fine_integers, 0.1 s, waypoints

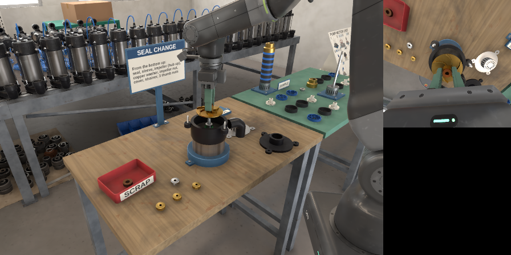R 460 -276 188, 0 0 -100, -14 -99 0, 24. Camera 400 492 534, 13 -86 -49, -99 -15 -1
45967,-27575,18810,-31333,2150,37,2371

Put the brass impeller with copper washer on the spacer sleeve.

45967,-27575,17810,-31341,2033,35,20
